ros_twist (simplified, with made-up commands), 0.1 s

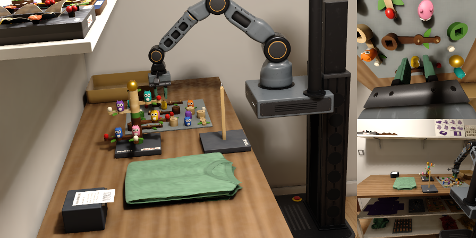R 565 -46 902, 0 0 -100, 100 8 0, 30. Base. Camera 525 2159 1594, -1 -94 -34, -100 4 -8

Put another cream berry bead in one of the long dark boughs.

twist: {linear: {x: 0.231, y: -0.014, z: -0.041}, angular: {x: -0.01, y: -0.05, z: 0.57}}
gripper: {position: 0.030}
cmd_vel: {linear: {x: 0.000, y: 0.000}, angular: {z: 0.00}}
